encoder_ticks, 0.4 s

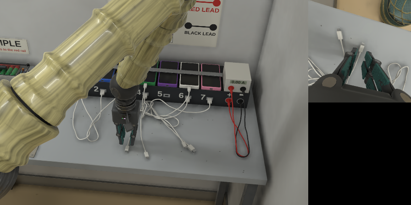R joints 126 28 13 122 -93 -25 -120, 610 -263 45, 9 2 -100, -26 97 -1, 23. Torso joints 725. Base. Camera -232 -666 974, 72 27 -64, 37 -93 3
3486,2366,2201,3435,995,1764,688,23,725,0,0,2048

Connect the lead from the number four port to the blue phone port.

3457,2374,2200,3439,848,1778,816,21,725,0,0,2048
